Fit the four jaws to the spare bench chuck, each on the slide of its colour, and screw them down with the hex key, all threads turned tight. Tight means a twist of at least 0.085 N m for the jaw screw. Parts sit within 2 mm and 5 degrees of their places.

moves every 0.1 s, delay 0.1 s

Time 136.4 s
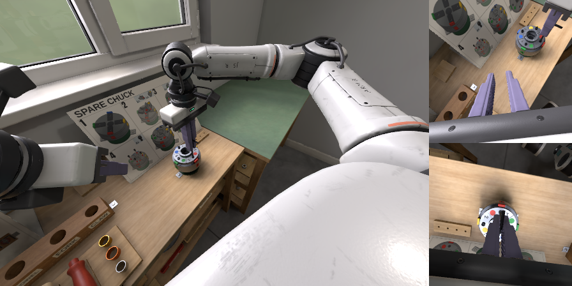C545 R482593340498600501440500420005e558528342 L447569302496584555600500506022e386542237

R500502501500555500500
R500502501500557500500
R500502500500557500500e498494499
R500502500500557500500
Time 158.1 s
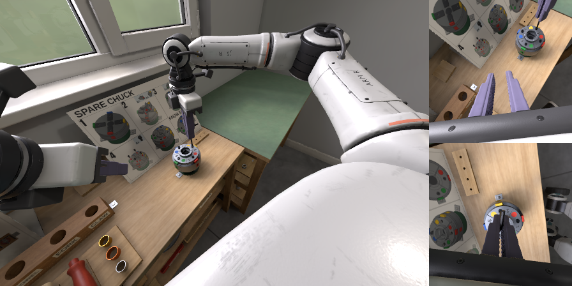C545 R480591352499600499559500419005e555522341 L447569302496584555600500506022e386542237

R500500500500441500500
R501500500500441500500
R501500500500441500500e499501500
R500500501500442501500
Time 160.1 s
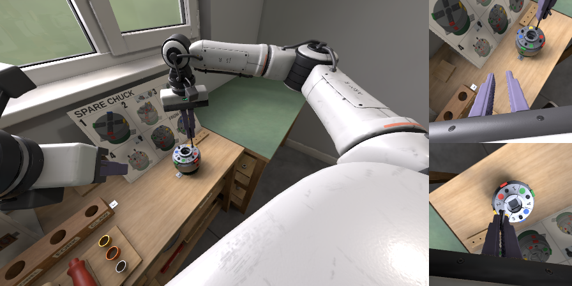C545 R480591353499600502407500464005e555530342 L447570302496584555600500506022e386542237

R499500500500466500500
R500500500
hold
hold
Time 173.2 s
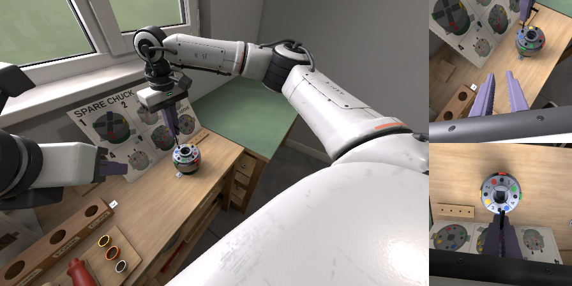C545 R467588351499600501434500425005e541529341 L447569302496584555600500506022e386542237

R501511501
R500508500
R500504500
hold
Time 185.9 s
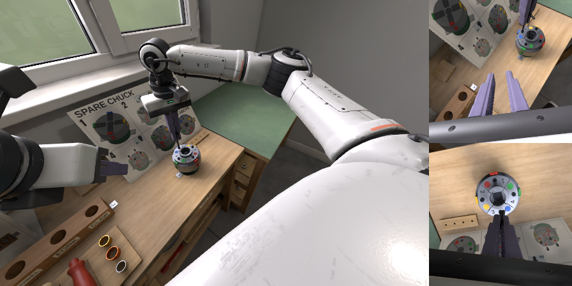C545 R467592352499600502412500453005e542533341 L447570302496584555600500506022e386542237

R501501500500559500500
R501501500500559500500
R501501500500559500500
R501501500500559500500e500495499
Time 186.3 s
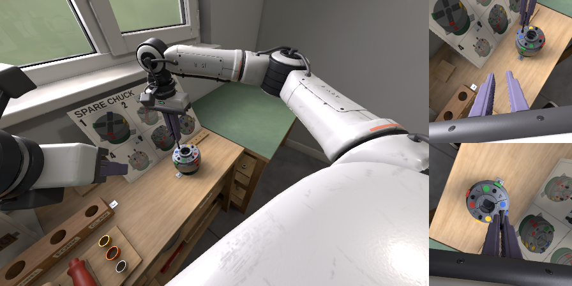C545 R467592352501600502408500539005e541532341 L447570302496584555600500506022e386542237

R500501500500558500500
R500501500500558500500
R500501500500559500500
R500501500500559500500
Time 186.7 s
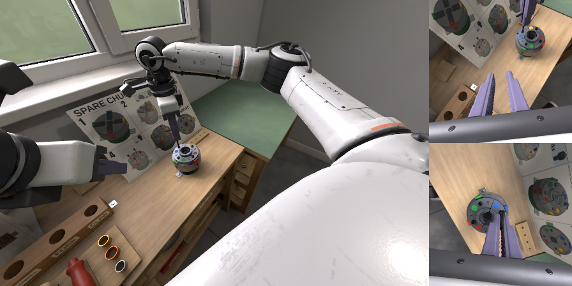C545 R467592351502600501472500596005e540530341 L446569302496584555600500506022e386541237

R500501500500559500500
R500501500500558500500
R500501500500558500500
R500501500500559500500
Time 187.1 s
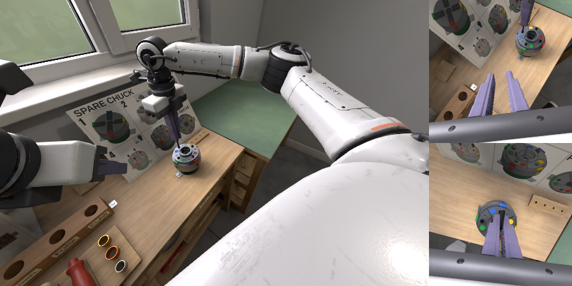C545 R467592351501600499557500582005e541530341 L447569303496584555600500506022e386541237

R500501500500559499500
R500501500500559499500
R500501500500559499500
R500501501500558500500
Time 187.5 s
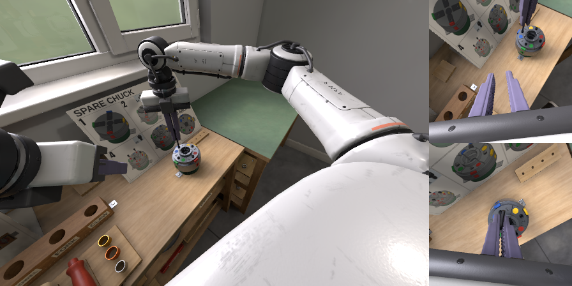C545 R467592351500600498600500507005e541530341 L447569302496584555600500506022e386541237

R500501501500558500500
R500501501500559499500
R500501501500559499500e499495500
R500500501500555499500
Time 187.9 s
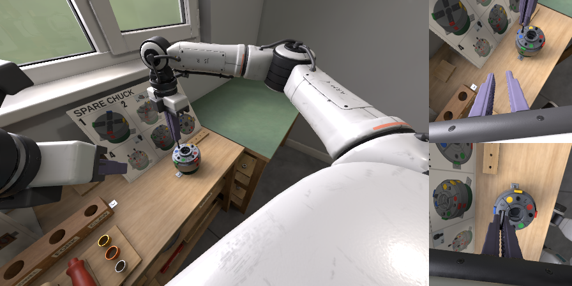C545 R467592351498600498568500427005e543529341 L447569302496584555600500506022e386541237

R500497500500534499500
R500493500500508499500
R500492500501477500500
R500496499501453500500
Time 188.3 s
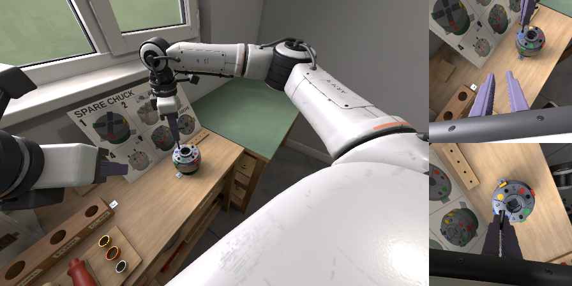C545 R467592351498600499524499403005e542528341 L447570302497584554600500506022e386542237

R500500500500443500500
R500500500499442500500
R501500499500441500500
R501500499500441501500
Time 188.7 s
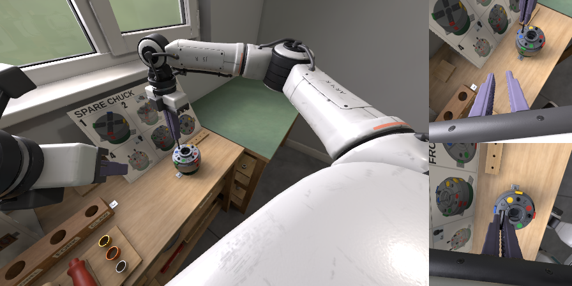C545 R467590351499600498586499449005e542529341 L447570302496584555600500506022e386542237

R500500500500441500500
R500500501500442500500
R500500501500442500500
R501500501500441501500e500498500
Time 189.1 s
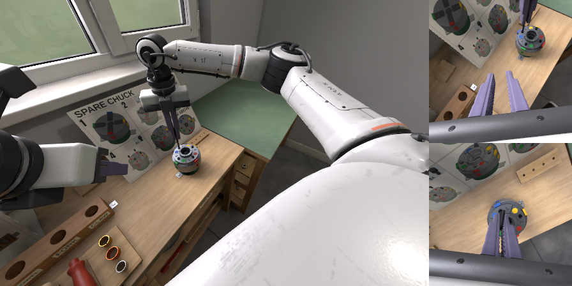C545 R467591351501600498594500535005e541530341 L447570302496584555600500506022e386542237

R501500500500441501500
R500500500500442500500
R500500500500442500500
R500500501500441500500
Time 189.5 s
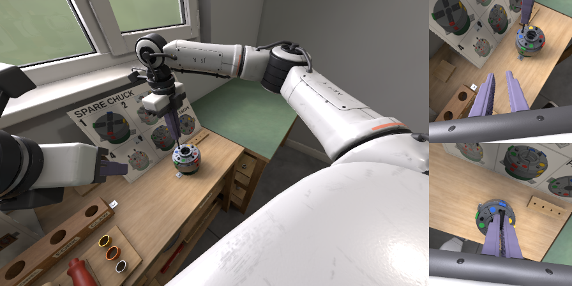C545 R468590351502600499532500595005e540530341 L446569302496584555600500506022e386542237

R500500501500441500500
R500501500500441500500
R499501500500441500500
R499500501500442500500
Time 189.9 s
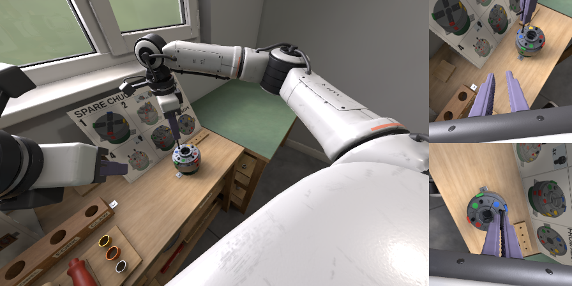C545 R467591351502600501456500590005e540531341 L447569302496584555600500506022e386542237

R500500501500442500500
R500500500500441500500
R500500500500441500500
R499500500500441500500
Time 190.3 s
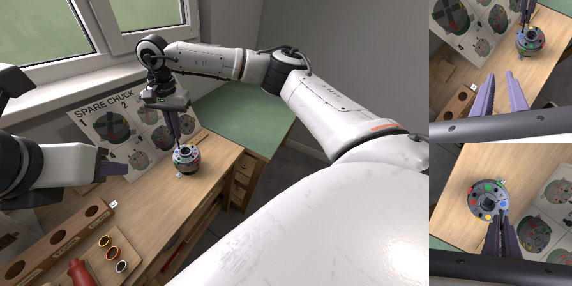C545 R467591352500600502401500512005e541532341 L447569302496584555600500506022e386542237

R499500499500441500500
R500500499500446500500
R500500500500466500500
hold
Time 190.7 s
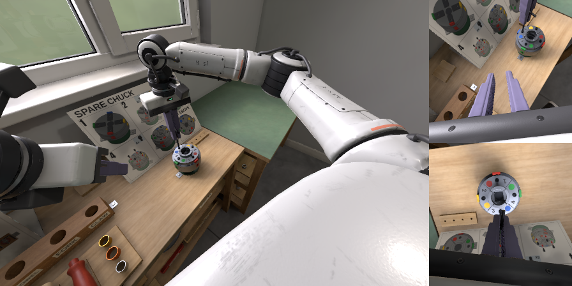C545 R467591351499600501427500432005e542533341 L447569302496584555600500506022e386542237

hold
hold
hold
R500502499
R500504499e501498500
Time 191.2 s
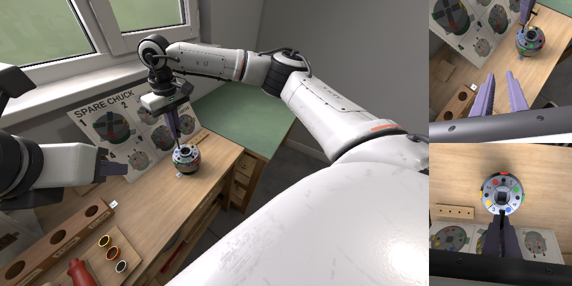C545 R467591352499600501434500425005e542533341 L447569302496584555600500506022e386542237

R500506500500504500500
R500504500500524500500
R501502500500546500500
R501501500500557500500
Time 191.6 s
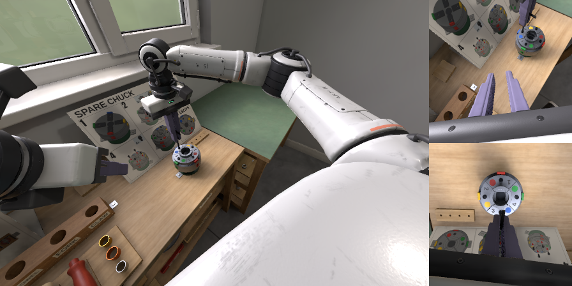C545 R467593351499600501423500436005e542533341 L447570302496584555600500506022e386542237

R501501500500559500500
R501501500499559500500
R501501500499558500500
R500501500500558500500
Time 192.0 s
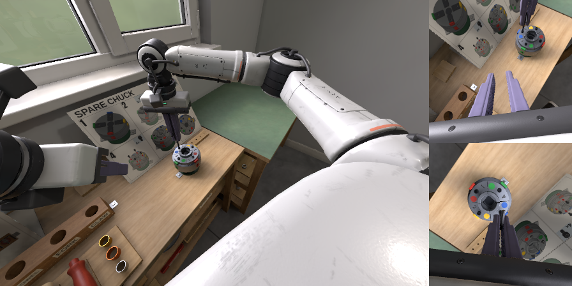C545 R467593352500600502402500518005e541533341 L447570302496584555600500506022e386542237

R500501500500559500500
R500501500500559500500e500495499
R500501500500559500500
R500501499500559500500
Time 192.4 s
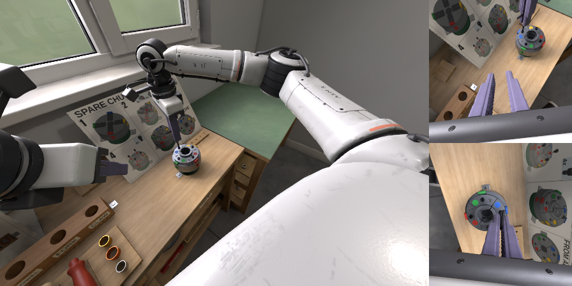C545 R467592351502600501452500588005e540531341 L446569302496584555600500506022e386542237

R500501499500558500500
R500501500500558500500
R500501500500559500500
R500501500500559500500
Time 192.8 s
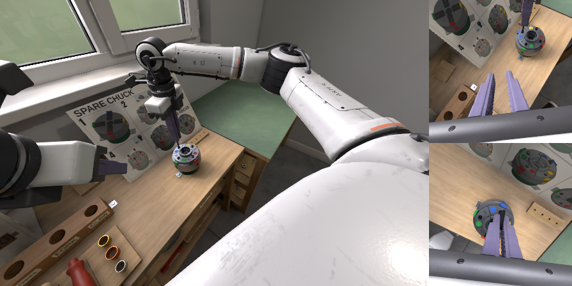C545 R467592351502600499538500593005e540531341 L446569303496584555600500506022e386541237

R500501500500558500500
R500501500500558500500
R500501500500559500500
R500501500500559500500
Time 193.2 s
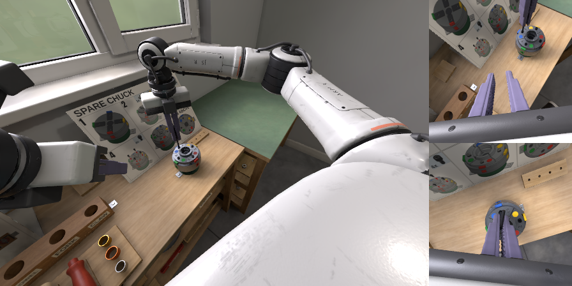C545 R467592351500600498596500529005e541531341 L447569302496584555600500506022e386541237

R500501500500559499500
R499501500500559499500
R500501500500558499500
R500501501500558500500
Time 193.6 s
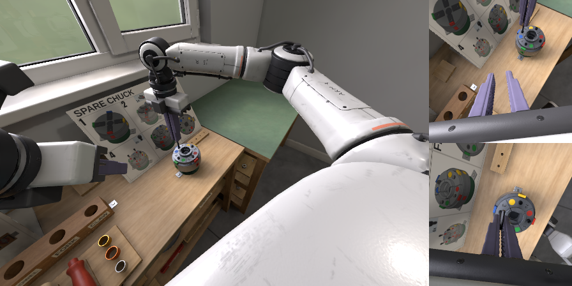C545 R467592351499600499583500444005e542530341 L447569302496584555600500506022e386542237

R500500501500555500500
R500497501500534500500
R500493500500508500500
R500492500500477500500
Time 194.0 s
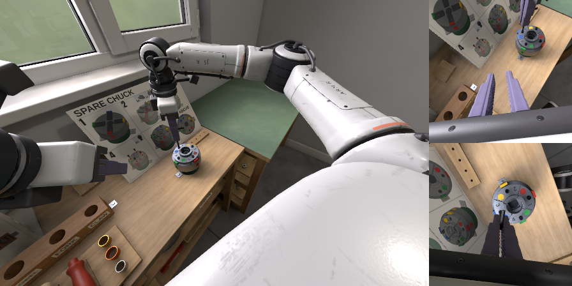C545 R467592351498600500526500404005e543529341 L447569302496584555600500506022e386542237

R500497499500453500500e497498500
R500500499500443500500
R501500500500442500500
R501500500500442500500
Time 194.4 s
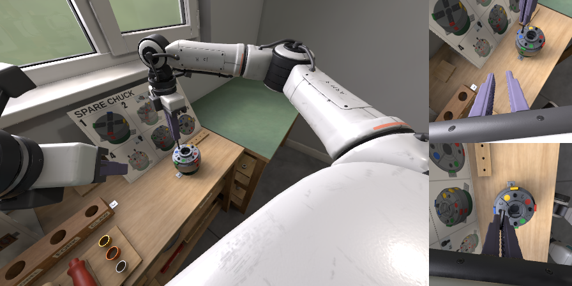C545 R467591351499600498573500431005e542529341 L447570302496584555600500506022e386542237

R500500500500441500500
R500500500500441500500
R501500500500441501500
R501500501500441501500
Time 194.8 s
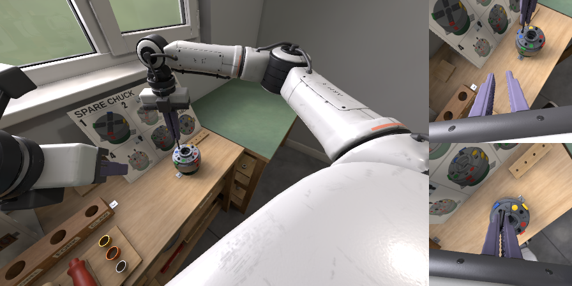C545 R467591351501600498599499513005e541531341 L447570302496584555600500506022e386542237

R500500501500442500500
R500500500500442500500
R500500500500441500500
R500500501500441500500
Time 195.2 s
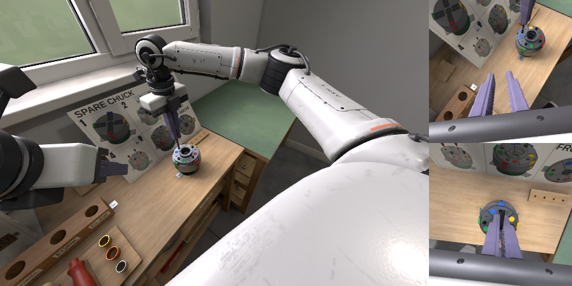C545 R467591351502600499552500585005e540532341 L447570302496584555600500506022e386542237

R500500501500442500500
R500500500500442500500
R500500500500441500500e502498500
R500500501500441500500
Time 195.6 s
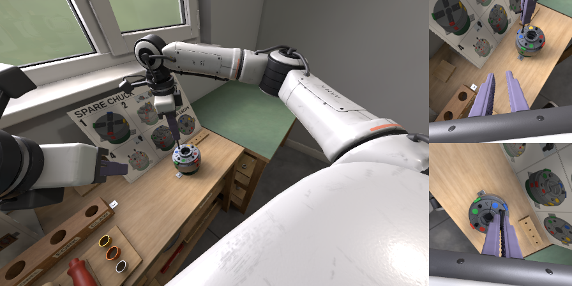C545 R467591351502600501467500594005e540532341 L447570302496584555600500506022e386542237

R499500501500441500500
R499501500500441500500
R500501500500442500500
R500500500500442500500
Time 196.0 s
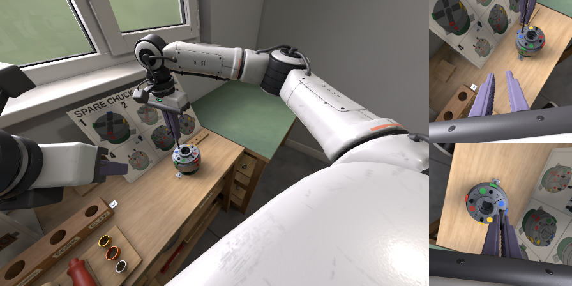C545 R467591351501600502406500533005e541532341 L446569302496584555600500506022e386542237

R499499500500441500500
R499500500500441500500
R500500499500446500500
R500500499500466499500
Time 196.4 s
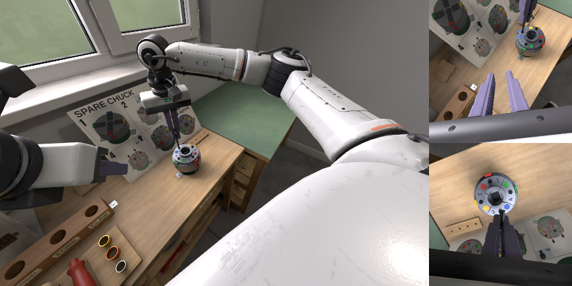C545 R467591352499600502415500448005e542533341 L447569302496584555600500506022e386542237

R500500500500488499500
R500500500500498500500
R500500500
hold
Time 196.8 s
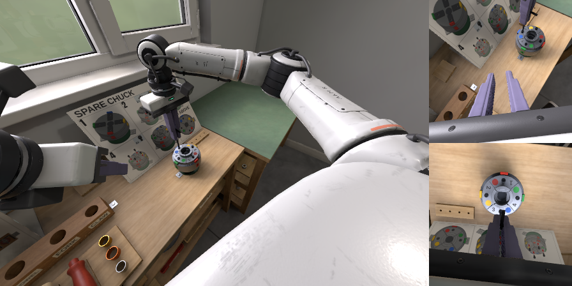C545 R467591351499600501435500424005e542533341 L447569302496584555600500506022e386542237

R500501500
R500502500
R500504500
R500506500500504500500
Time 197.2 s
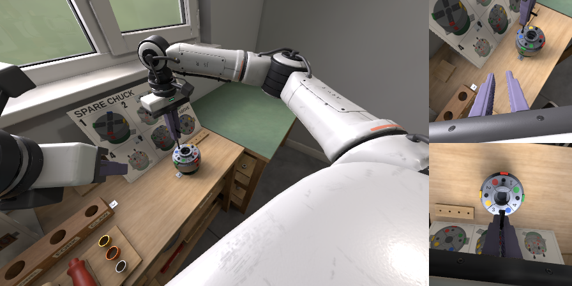C545 R467591351498600501434500424005e542533341 L447569302496584555600500506022e386542237

R500504500500523500500
R500502500500543500500
R500501500500553500500e499495499
R500501500500555500500
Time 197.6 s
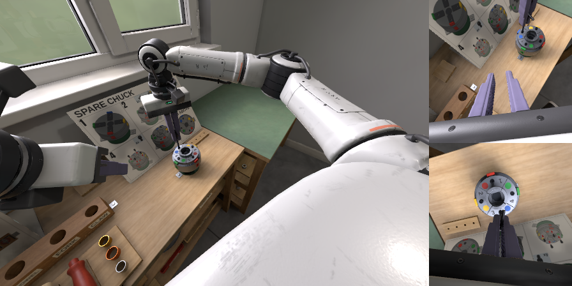C545 R467592352499600502408500460005e542534341 L446569302496584555600500506022e386542237

R501501500499555500500
R501501500499554500500
R501501500500554500500
R500501500500555500500
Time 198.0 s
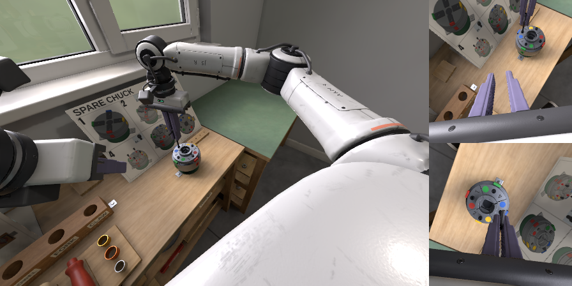C545 R467591352501600502408500540005e541531341 L446568302496584555600500506022e386541237

R500501500500555500500
R500501500500555500500
R500501499500554500500
R500501499500554500500
